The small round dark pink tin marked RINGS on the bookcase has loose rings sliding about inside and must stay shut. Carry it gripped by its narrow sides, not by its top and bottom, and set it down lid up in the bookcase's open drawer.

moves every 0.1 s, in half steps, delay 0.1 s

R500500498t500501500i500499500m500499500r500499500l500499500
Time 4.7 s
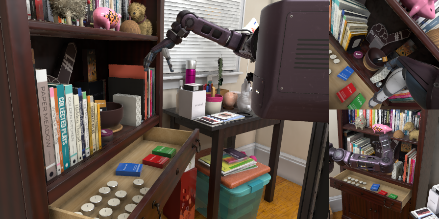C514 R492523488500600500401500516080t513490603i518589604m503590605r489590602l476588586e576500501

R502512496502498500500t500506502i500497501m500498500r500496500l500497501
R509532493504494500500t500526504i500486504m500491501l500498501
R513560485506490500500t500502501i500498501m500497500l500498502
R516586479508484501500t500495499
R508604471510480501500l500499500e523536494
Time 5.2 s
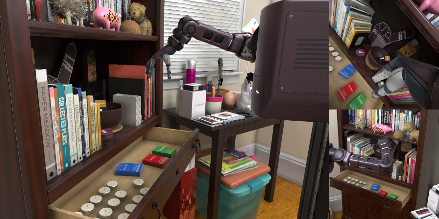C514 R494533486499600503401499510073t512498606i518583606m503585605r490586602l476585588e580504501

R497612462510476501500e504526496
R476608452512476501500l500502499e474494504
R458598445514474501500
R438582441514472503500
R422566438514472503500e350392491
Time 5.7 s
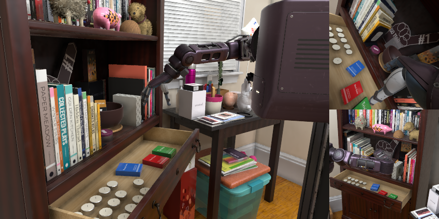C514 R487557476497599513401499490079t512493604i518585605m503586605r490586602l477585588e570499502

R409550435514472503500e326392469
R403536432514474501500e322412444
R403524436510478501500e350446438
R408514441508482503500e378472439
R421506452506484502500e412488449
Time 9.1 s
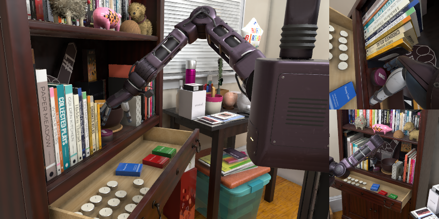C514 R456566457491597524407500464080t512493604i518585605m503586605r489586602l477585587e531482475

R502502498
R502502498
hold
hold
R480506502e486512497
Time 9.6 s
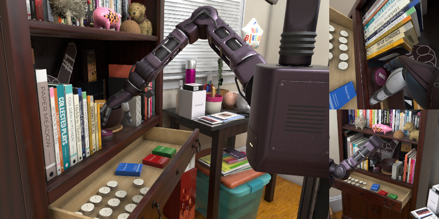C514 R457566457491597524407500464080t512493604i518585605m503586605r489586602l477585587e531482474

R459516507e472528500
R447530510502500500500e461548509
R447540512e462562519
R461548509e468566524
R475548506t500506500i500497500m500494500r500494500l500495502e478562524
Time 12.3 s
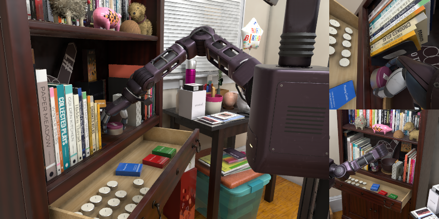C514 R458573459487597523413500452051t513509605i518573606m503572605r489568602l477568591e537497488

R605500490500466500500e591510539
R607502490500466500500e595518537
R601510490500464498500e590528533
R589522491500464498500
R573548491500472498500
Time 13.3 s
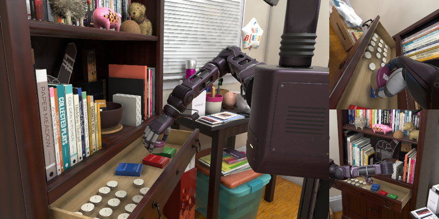C514 R492592456480597517436500423051t513509605i518573606m503572605r489568603l477568591e560518501

R500578496
R500568498
R500552498e476526498
R500538498e474508496
R500520498
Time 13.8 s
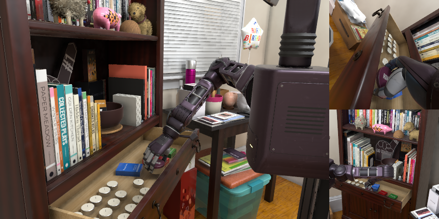C514 R492609456481597517436501423051t513509605i518573606m503572605r489568603l477568591e553525500

R500508498
hold
hold
R500500498
R500504498
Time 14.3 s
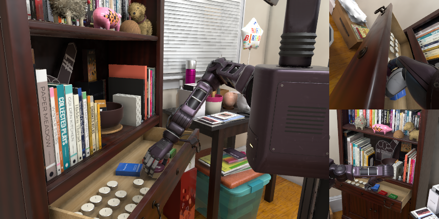C514 R492611455480597517436500423051t513509605i518573606m503572605r489568603l477568591e552525500

R500508500e488494497
R500512500e478488494
R500512498e478490494
R500512498e477494492
R500512498t498517498m501492499r501497499e477494492
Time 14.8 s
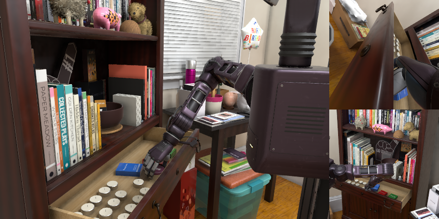C514 R492614455480597517436500423051t512509605i518573606m503572605r489568603l477568591e548524499

R500514498e475492492
R500498498e508506503
Rt501518497r501498500e516508505
hold
hold
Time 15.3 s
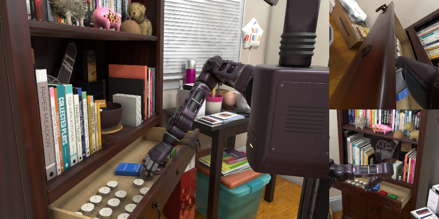C514 R492614456480597517436500423051t511509604i518573606m504572605r490567602l477568591e548524499

R500498498
Rt502518498i499491499
hold
Rt501509500i499495500m500496500r500499500
Rt499500500i500500501m500501500r500501500
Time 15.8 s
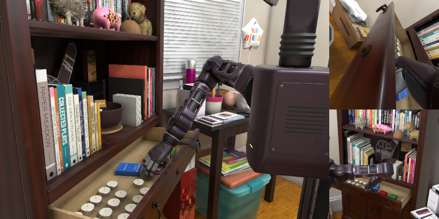C514 R492614455481597517436500423051t512508604i518573605m504572605r490567602l477568591e548523499

Rt499498500i500502501m500502500r500503500l500502500
Rt499496500i501504500m500504500r500505500l500504500
Rt500488500i500510500m500510500r500514500l500515497
Ri500510499r500513500
Rt501493500i500503499l500508497
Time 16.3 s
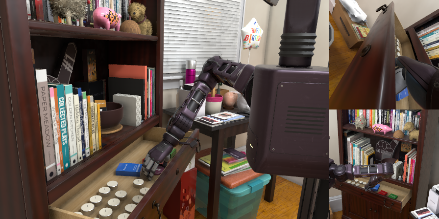C514 R492614455480597517436500423073t511497605i518584606m504581606r490580603l477582589e548523499

Ri500498500
R500488500i500501499m499500500
R500468500t501501500i500503498
R500436498i500504498
R500410496i500504498
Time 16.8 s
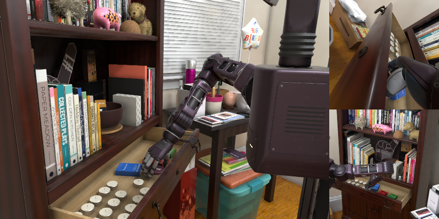C514 R492608456480597517436500423072t512496605i518579607m503583605r490583602l477581589e549518499

R504388496t500493499i500510497m500507500r500507500l499506497
R510380497
R516380495l499505497
R523390492
R525406492
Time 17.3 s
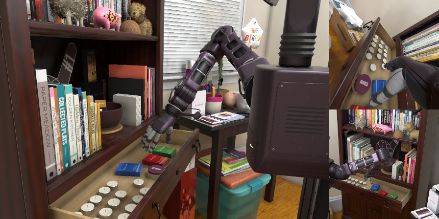C514 R495582455480597517436500423080t512490603i518586605m503589606r490590602l477586587e555490490

R523426492
R517452493
R508476495
hold
hold
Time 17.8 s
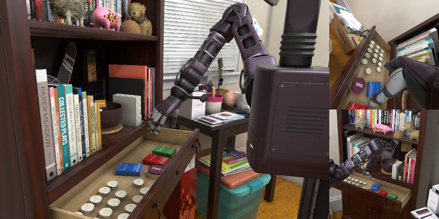C514 R498571453480597517436500423080t512489603i518587605m503589605r490590602l477585587e560478481

hold
hold
hold
R498500498
hold
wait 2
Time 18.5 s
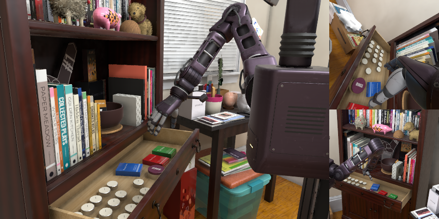C514 R498571453480597517436500423080t512489603i518587605m503589605r490590602l477586587e560478481

R500500498
hold
hold
Rl500502499
hold
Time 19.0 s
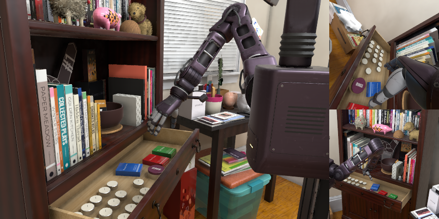C514 R498571453480597517436500423080t512489603i518588605m503589605r490590602l476586587e560478482

hold
hold
hold
hold
hold
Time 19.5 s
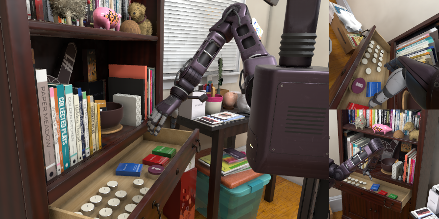C514 R498571453480597517436500423080t512489603i518588605m503589605r490590602l476587586e560478482

done
